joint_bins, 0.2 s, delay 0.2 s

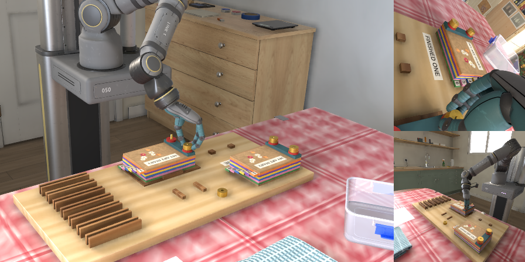R joints -38 61 -58 109 -71 -65 63, 509 16 85, 0 1 -100, 76 65 1, 12, tips 17 26 105, 20 49 106, 6 54 107. Torso joints 565. Base. Camera 1417 -648 600, -73 56 -39, 59 81 4

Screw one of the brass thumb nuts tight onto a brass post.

110 122 126 141 144 161 156 0 130 132 127 128 128 128 128 125 127 127 128 128 128
